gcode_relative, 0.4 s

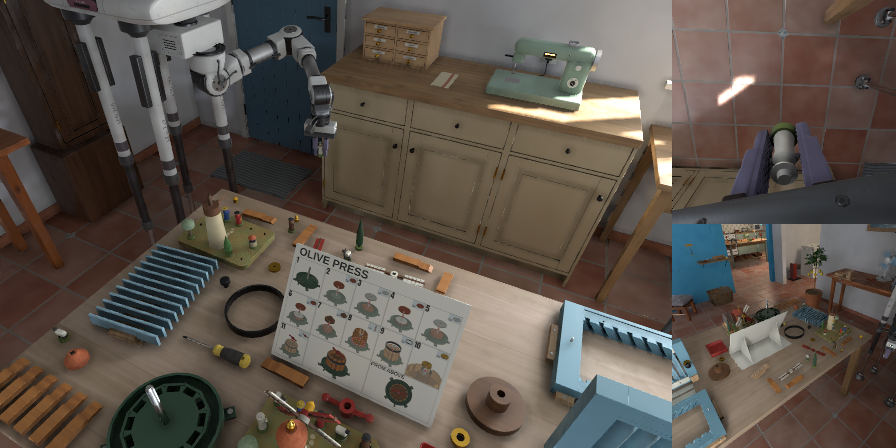R 639 85 132, 0 -1 -100, -96 -28 0, 25. Base. Camera 1321 -1153 972, -34 69 -64, 89 46 2

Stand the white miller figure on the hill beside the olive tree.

G91 G1 X0.0 Y0.0 Z0.0 A0.0 B0.0 C0.0 S20.1
M100 (base) -38.8 -74.3 0.0
